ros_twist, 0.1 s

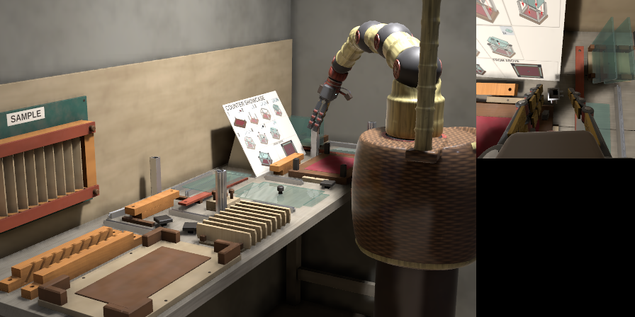R 565 -728 991, 37 0 -93, -2 -100 0, 56. Base. Camera -314 1939 1556, 41 -88 -25, -91 -42 -1

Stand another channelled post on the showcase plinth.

twist: {linear: {x: 0.000, y: 0.000, z: 0.000}, angular: {x: 0.00, y: 0.00, z: 0.00}}
gripper: {position: 0.056}
cmd_vel: {linear: {x: 0.000, y: 0.000}, angular: {z: 0.00}}
